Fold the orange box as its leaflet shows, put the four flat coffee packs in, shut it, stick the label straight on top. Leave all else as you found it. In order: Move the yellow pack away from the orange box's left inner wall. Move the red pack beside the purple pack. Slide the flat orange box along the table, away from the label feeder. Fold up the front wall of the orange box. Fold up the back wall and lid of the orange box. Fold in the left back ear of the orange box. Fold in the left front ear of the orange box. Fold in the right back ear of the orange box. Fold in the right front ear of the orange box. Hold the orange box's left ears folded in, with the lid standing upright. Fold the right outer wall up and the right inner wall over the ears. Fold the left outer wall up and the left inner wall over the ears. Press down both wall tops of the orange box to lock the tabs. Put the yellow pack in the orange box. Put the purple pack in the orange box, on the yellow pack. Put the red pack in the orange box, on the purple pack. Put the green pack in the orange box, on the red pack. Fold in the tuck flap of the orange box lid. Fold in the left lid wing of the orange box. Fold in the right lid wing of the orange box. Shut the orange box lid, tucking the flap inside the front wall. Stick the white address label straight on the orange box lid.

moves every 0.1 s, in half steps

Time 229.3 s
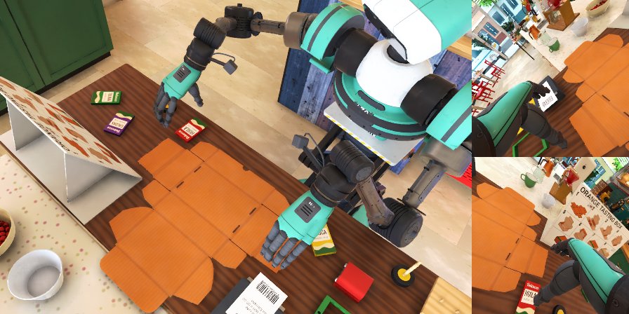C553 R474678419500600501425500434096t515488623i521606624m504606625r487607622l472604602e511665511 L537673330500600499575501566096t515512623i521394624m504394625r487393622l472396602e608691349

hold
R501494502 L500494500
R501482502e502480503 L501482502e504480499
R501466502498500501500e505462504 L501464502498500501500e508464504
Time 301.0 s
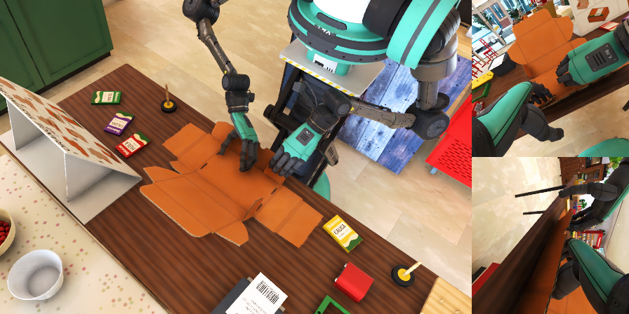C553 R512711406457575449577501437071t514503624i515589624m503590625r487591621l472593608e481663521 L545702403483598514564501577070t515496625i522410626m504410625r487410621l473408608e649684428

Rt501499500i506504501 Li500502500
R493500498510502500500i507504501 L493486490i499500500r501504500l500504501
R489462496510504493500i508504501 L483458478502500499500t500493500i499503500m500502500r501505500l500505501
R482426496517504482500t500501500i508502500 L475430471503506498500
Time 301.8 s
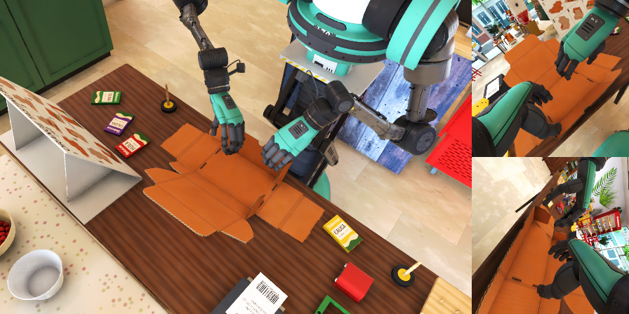C553 R503693408476594474568497427069t515505624i522590625m504589625r487589621l472590609e472651517 L539687397489598515581500558054t515485625i521417626m504415625r488414621l472412609e635685414

R433462524530552444500t500503500i499496500 L464506472486584505500l500501500
R431470525529556445500t500501500i500496500m500495500r500495500l500496500 L463510471487584503500l500501500
R429474526527556447500i500498499m500496500 L461510469487586503500
R427482526524558449500t500502500i500496500m500495500r500495500l500496500 L461510472488586501500t500500499i500501500m500501500r500501500l500501500
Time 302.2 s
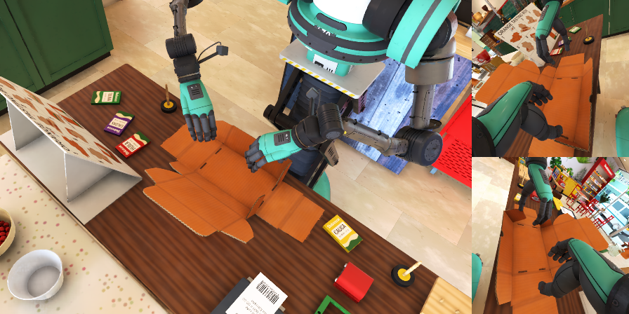C553 R489686415513599498528494404057t515511624i521584625m504583625r488583621l472585609e470646522 L531688390496600509600504495059t515490625i521416626m504416625r488415621l472414609e631679400

R423494524520560450500i500495500 L461512472488586501500e440468448
R416512519512562453500t500501500i500498500m500499500r500497500l500497500 L464520472487582500500t500498500e433470458
R411532515504562459500t500513499i500494499m500497499r500498500 L466534476487578500500t500500501
R411546512498562464500t500502500i500498500m500498500r500498500l500498500 L474556482490560500500
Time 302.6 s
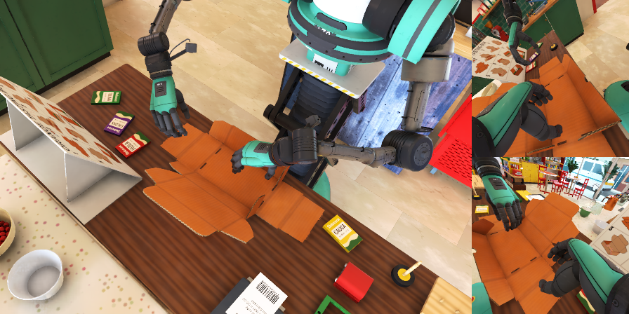C553 R473689418542590492484499401045t515518624i521579625m504579625r488580621l472581609e471643528 L524693385501600501582500442058t515489625i521417626m504417625r488416621l472414609e618672390

R410552511494562466500t500507500i500495500m500497500r500498500 L486576491496532501500
R429542509493550475500t500496500i500500501 L499580498497510500500
R464522505496526488500t500497500m500499500 L503564500496502498500
R493504500i500501500 L501546502495500496500
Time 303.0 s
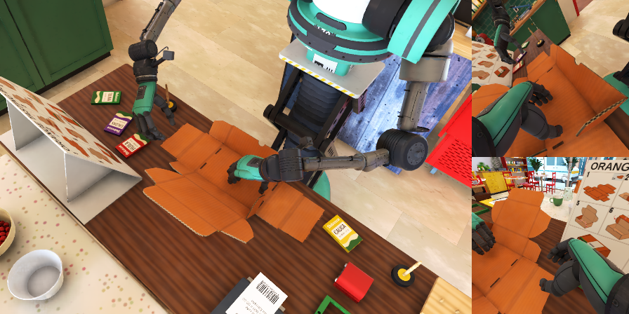C553 R462696419551583476457500410046t515517624i521578626m504577625r488578621l472581609e473644533 L523707384502600499576498435058t515490625i521417626m504417625r488416621l472414609e616673391

R502500499501500502500 L500538500495500496500
L500530500496500495500
L502526499t500500499i500499500
L503526498
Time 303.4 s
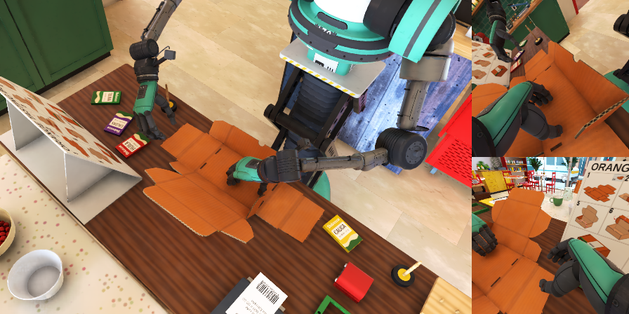C553 R462696420550583477457500410047t515516624i521578625m504577625r488578621l472581609e473644532 L522709384502600498576497435055t515489625i521419625m504419625r488416621l472414609e615673391

Li500498501m500498501
Li500497501m500497501
Li500496501m500496501
L506526498495498494500
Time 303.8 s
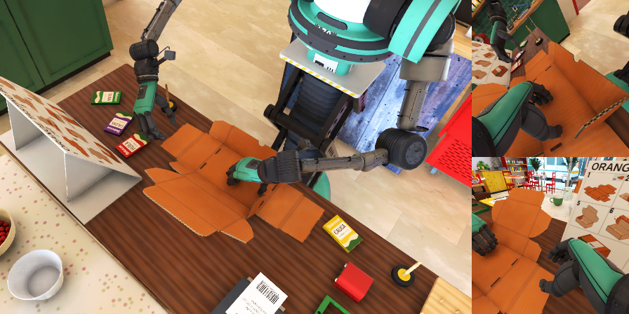C553 R462696419550583477457500410047t515516624i521578625m504577625r488578622l472581609e473644532 L522709384501600498576498435056t515490624i521419625m504419625r488416621l472414609e615673392

R496500495 Li500496501
Li500496501m500496501
R496502495
R498502497 Li500495501m499495501
Lm499495502
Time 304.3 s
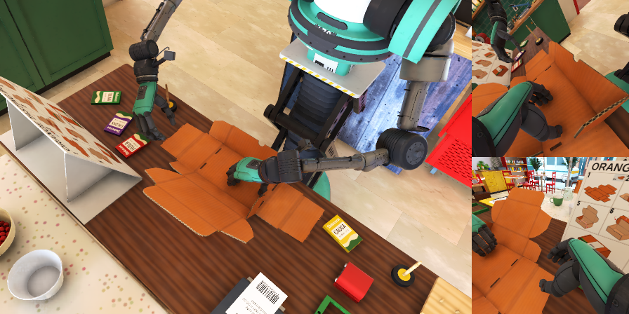C553 R462696419550583477457500410047t515516624i521578625m504577625r488578622l472581609e473644532 L522709384501600498576498435057t515490624i521418625m504418625r488416621l472414609e616673392

hold
R497504492500502500500 L503526500
R493518470500512500500 L502526503497496492500
R489532446500524500500 L503528508497494492500i500495501
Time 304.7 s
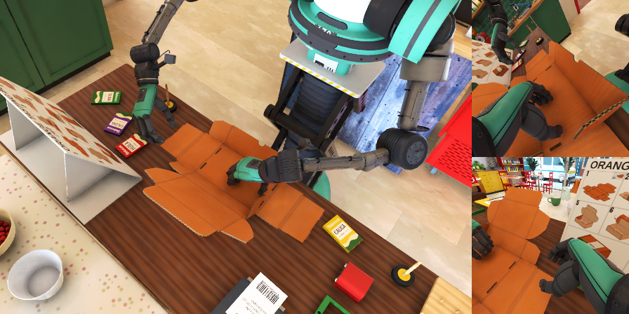C553 R462697417549583475455500411047t515516624i521578625m504577625r488578621l472581609e473645531 L522709384501600498577498436056t515490624i521419625m504418625r488416621l472414609e616673392

R492540430500530497500 L504530512496492491500i500494501
R501540429500528497500 L505530514496494491500i500493501m500494502
R521536436498518497500 L506530511496496491500i500491501
R542530450496508495500
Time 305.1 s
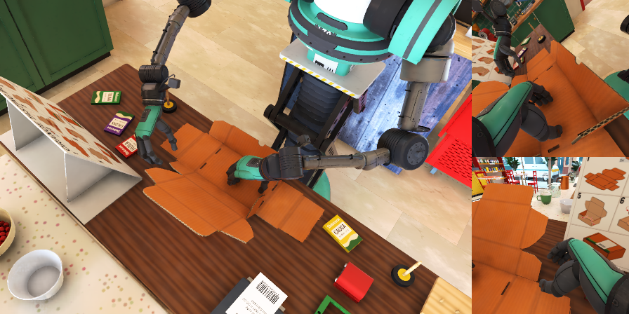C553 R463704403546582467440501420047t515516624i521578625m504577625r488578621l472581609e474653521 L522709385501600498580498439055t515490624i520421625m503419625r488416621l472414609e617674393

R546520488 Li502488500m501493501
R541508524
R535502546 Li502487500m501493501
R539502548501500502500 Li502487500
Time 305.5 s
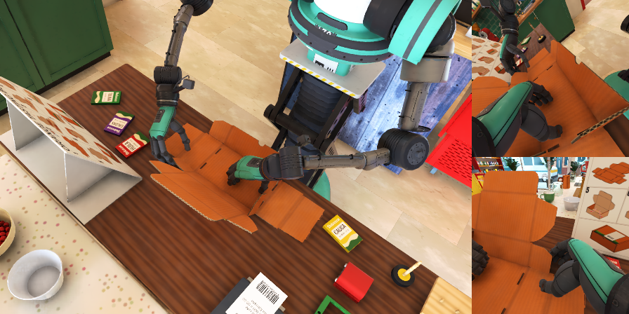C553 R472706405546581465439500420047t515516624i521578625m504577625r488578621l472581609e475653525 L522709385501600497580497440056t515490624i520421625m504418625r488416621l472414609e617674393

R544502542504500505500 Li502486500
R552502531506500508500 Li503485500
R558504513513498513500i500498500 Lm501493501
R562504495519498521500i500497500 Li503484500m501493502
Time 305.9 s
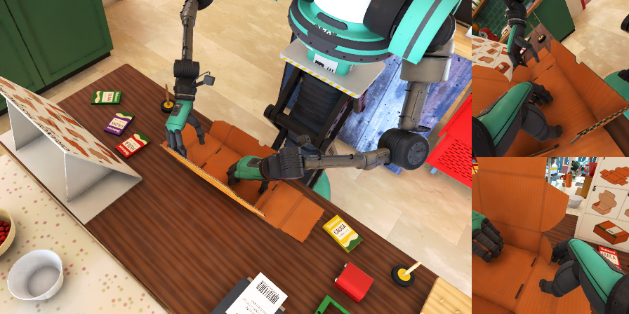C553 R483707412540587470439500421047t515516624i521579626m504577625r488578621l472581609e477652531 L522709385501600497580497440056t515490624i520420625m504417625r488416621l472414609e617674393

R556504475521498524500
R547504459521500524500t500498500i500500499m500503500r500503500l500502500 Li503484500
R535502448517500519500i500502499 Li503483500
R528498441513500517500t500498500i500504500l500502500
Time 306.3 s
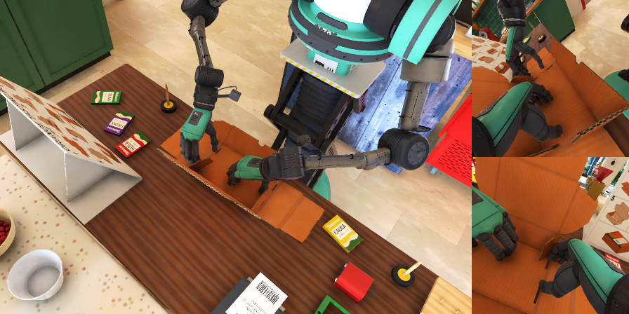C553 R492707404525595481439500421049t515514624i520577624m504580625r488581621l472582609e480661520 L523709385501600497580497440057t515490624i521419625m504417625r488416621l472414609e617674393

R517494437512498516500t500493500i501511501m500507500r500506500l500507500
R507492440510498513500t500490500i501515500m500509500r500509500l501506500 Li503483499
R500494460506500508500i501515500
R498498484502500503500i501511499m500505500l500503499
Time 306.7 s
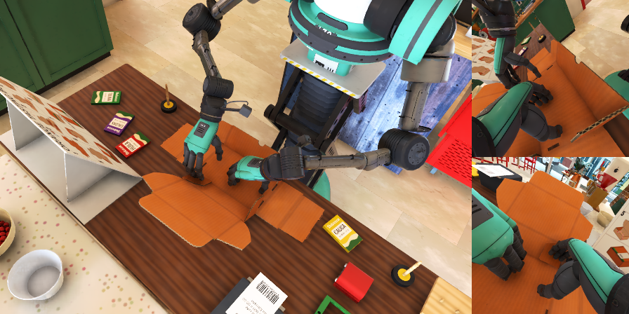C553 R494706395517598487439500421070t515505624i521591625m504588625r488589622l473588609e482666506 L523709385501600497580498440059t515490624i522415626m504416625r488416621l472414609e617674393

hold
Li501488499
Ri500502500 Lm500494501
Ri499500500 Li500489499
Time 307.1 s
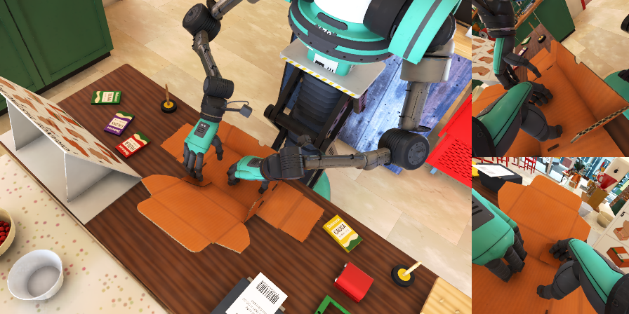C553 R494705395517598487439500420073t515504624i522595625m504590625r487590621l472591608e482666505 L523709385501600497580498440059t515490624i522413625m504417625r488416621l472414609e617674393

R494504499i499499500 Li500490500m501494502
R493504500i499498500 Li500491500
Ri500497500e494494502 Li500492500m501495502
Ri500497501
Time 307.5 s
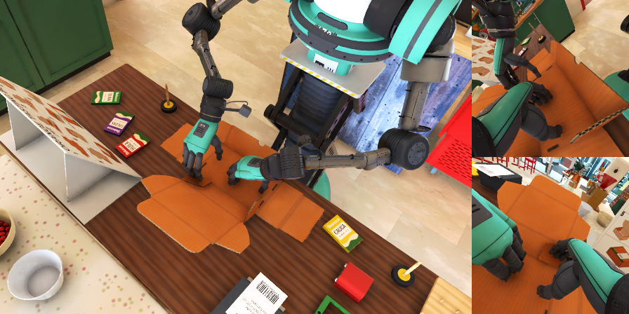C553 R493706395517598486439500420072t515504624i521592625m504590625r487590621l472591608e481665506 L523709385501600498580498440059t515490624i521414626m504417625r488416621l472414609e617674393

Ri500497501 Li500493500
Lm501495502
Ri500498500 Li500493500
R495506519498500494500t500507500i500496500m500494500r500494500l500492501 Li500494500
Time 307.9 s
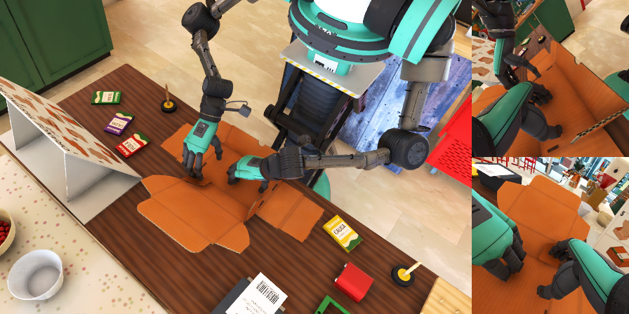C553 R493706395517598486439500420070t515504624i521589626m504590625r487590621l472591608e481665506 L522709386501600498580498440059t515490624i521415626m504417625r488416621l472414609e617674393

R489512554490500487500i500490500m500489500r500489500 Lm502494501
R472512579485500481500t500506500i500489500m500489500
R453504584482500476500t500506500i500496500m500495500r500495500l500496500 Li500495499
R439492575482500476500i500499500r500499500l500499500
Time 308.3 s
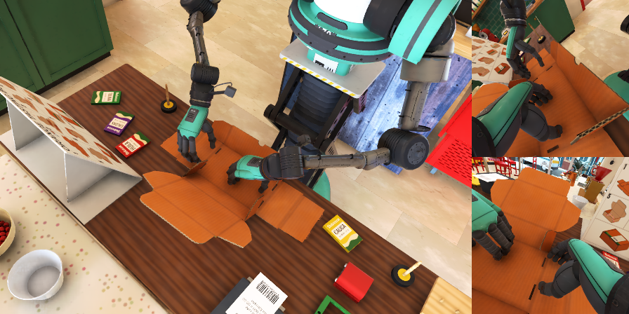C553 R489707408528593478439500420053t515511624i521579626m504579625r488579622l472582609e479659524 L522709386501600498580498440059t515490624i521415625m505417625r488416621l472414609e617674393

R432486569485500481500t501514499i500495499m500497499r500501500 Li500495500
R437482569491500489500t501511499m500498499 Li500495500
R442482572t500503500i500499500m500501500r500502500l500502500 Li500495501m500494502
R468486573498500497500t499490501i500507501m500506501r500504500l500504500 Li500496501
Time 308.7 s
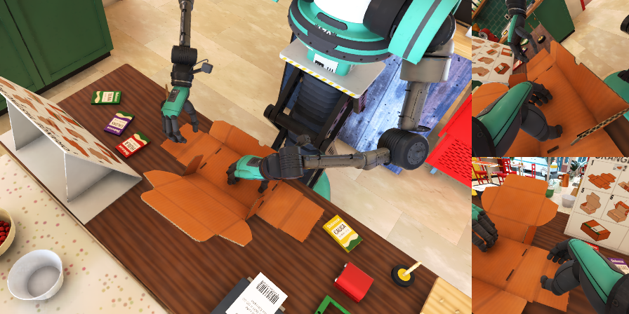C553 R477704423537589472439500421039t516523623i521575625m504578624r487580622l472583609e475642539 L522709386501600498580498440058t515490624i521415625m505417625r488416621l472414609e617674393

R508494570498500497500t499486501i500509501m500507501r500505500
R541504570498498494500t500492500i500504500m500502500r500501500l501500500 Lm500494502
R554506567498498494500t500493500i500504500m500504500r500503500l501502500 Li501496501
R554506567497500492500i500503500r500503500l500503500 Li501497501
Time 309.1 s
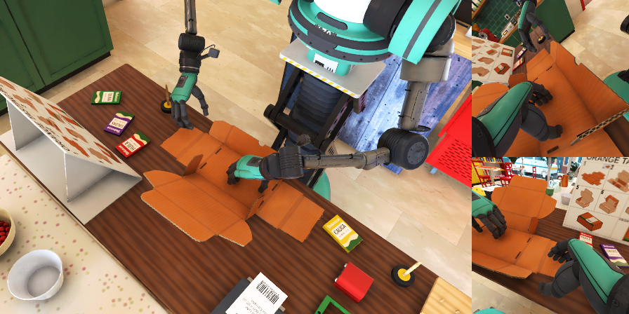C553 R484703439539587469439499421060t515509624i521584626m504584625r487585622l473587609e475624548 L522709386501600498580498440058t515490624i520416625m504417625r488416621l472414609e617674393

R554506567497500492500t500495500i500505500m500505500r500504500l500504500
R554506567497498492500r500503500l500503499
R555506566497498492500t500497500i500503500m500503500r500503500l500502499 Lm500493502
R560510545496500491500
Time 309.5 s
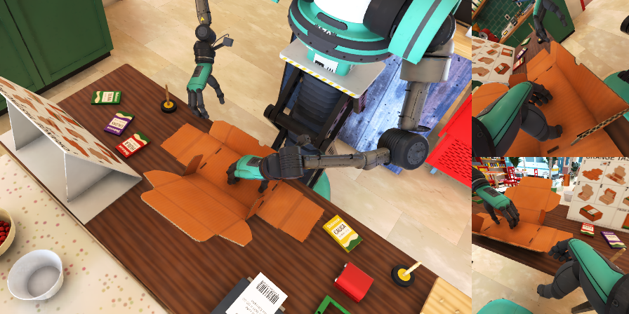C553 R494704451543584467440500420067t515506624i521588626m504588625r487588622l473588609e477610551 L522709386501600498580498440058t515490624i521416625m504417625r488416621l472414609e617674393

R562518503496500491500 Li501498500
R547522466497500492500l499504499
R508514451
R473506448 Li502499501
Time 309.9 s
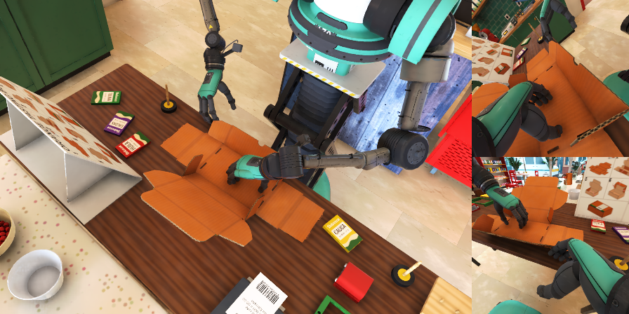C553 R503707448546581465439500420069t515504624i521589626m504589625r487590622l473590609e477618550 L522709386501600497580498440058t515490624i521416625m504418625r488416621l472414609e617674393

R461502446
R468500442502500503500i500501499
R478498439506500508500e487548467 Lm500492502
R494500436511500514500
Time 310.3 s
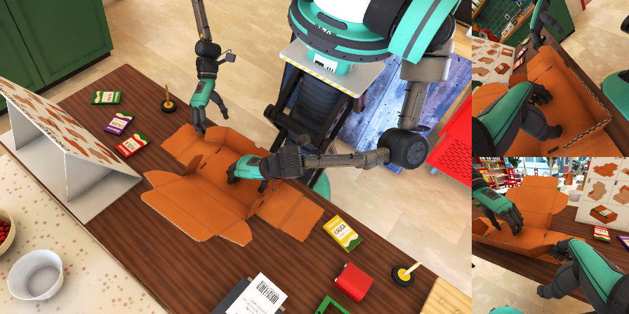C553 R497707437545583467440501420069t515504624i521588625m504589625r487590622l472592608e475628546 L522709386501600497580498440057t515490624i521416625m504418625r488416621l472414609e617674393

R515502438517500522500i500502500
R535504448519500525500i500502500 Li502499501m499491502
R550502457519500525500
R557500472517500522500
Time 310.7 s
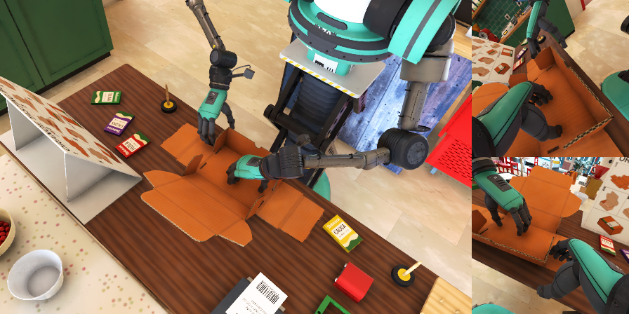C553 R504708426528594479440500420070t515504624i520590625m504589625r487590622l472592608e472641534 L522709386501600498580498440058t515490624i521416626m504418626r488416621l472414609e617674393

R561496488515500519500
R560492502512500516500 Li502500500
R559490515510500510500
R548490516508500507500i501498501
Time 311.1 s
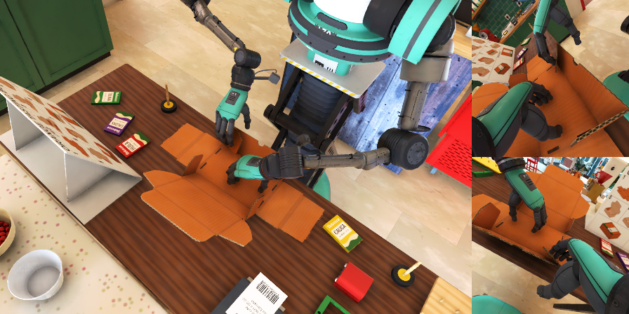C553 R516706427519597486440500420071t515504624i521592625m504589625r487590622l472592608e474651526 L522709386501600498580498440057t515490624i521417625m504418625r488416621l472414609e617674393

R526494511
R507500502501500502500i501497501 Lm499490502
R500502500
Ri500498500m501499500
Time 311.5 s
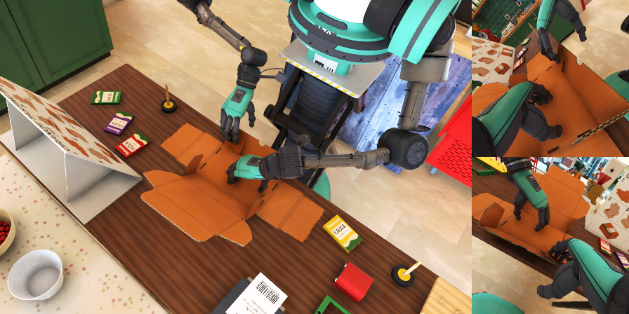C553 R518705428517598487439500420071t515504624i522590626m504590625r487590622l472592608e475653525 L522709386501600497580498440057t515490624i521417625m504418625r488416621l472414609e617674393

Rt500503500i500501500m501500500r500498500l500498501
R498500497495498504500t500509500i499498500m500498500r500496500l500496501 Lm498490501
R499500496492496509500 Li502501500
R501500494490494513500t500507500i500497500m500497500r500497500l500497500 Lm498489501
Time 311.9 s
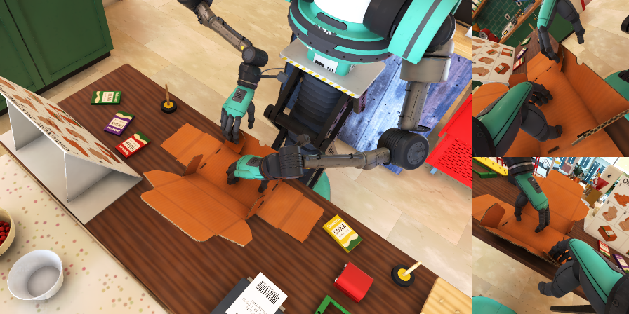C553 R518705428515598484440496420063t515511624i521589626m504589625r487586622l472588609e475653525 L522709386501600498580498440058t515490624i521416625m504417625r488416621l472414609e617674393

R500500493490494513500t500505500i500496500m500496500r500496500l500497500 Li502501501
R498502494490494513500t500504500i500495500m500496500r500496500l500497500 Lm499490502
R498502494490494513500t500504500i500495500m500496500r500496500l500497500
R498502494489494511500t500504500i500495500m500496500r500496500l500497500e501500504 Li502501501m499492502
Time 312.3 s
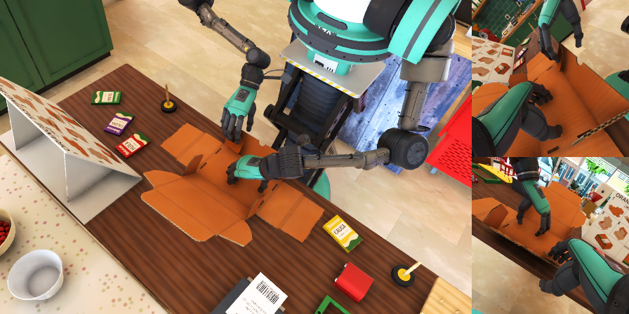C553 R518705426506597476446483418052t515517624i521585626m504584625r488581622l472583609e476654526 L522709386501600498580498440059t515490624i521417625m503415625r488416621l472414609e617674393

R498500494487494513500t500504500i500495500m500496500r500496500l500497500
R498500494487494513500t500504500i500495500m500496500r500496500l500496500 Lm500493502
R501500494487494513500t500504499i500495499m500496499r500496500l500496500
R499502496487496513500t500504499i500495499m500496499r500496500l500496500 Li502501500m500493502
